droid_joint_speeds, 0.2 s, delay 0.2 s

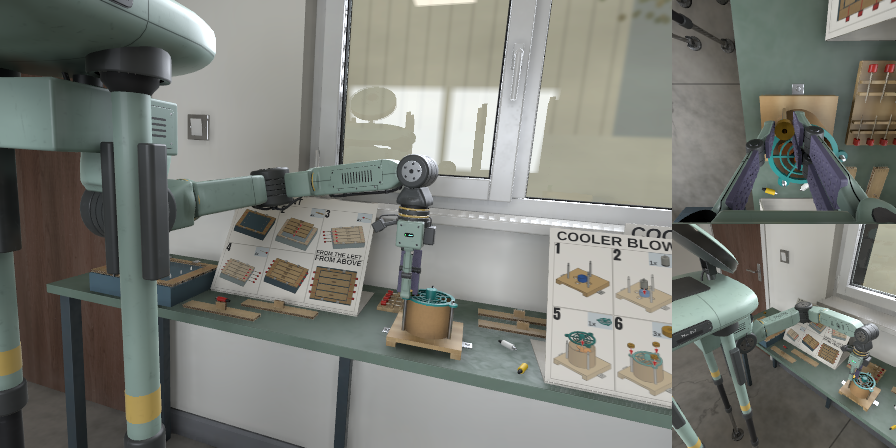R joints 8 93 80 95 86 100 167, 529 -436 853, 0 0 -100, 100 -1 0, 22. Torso joints 591. Base. Camera -302 -538 1114, 94 30 -16, 32 -95 6

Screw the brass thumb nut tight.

[0.00, 0.06, 0.07, -0.02, -0.05, -0.07, -1.87, 0.69, 0.002, 0.000, 0.000, 0.00]
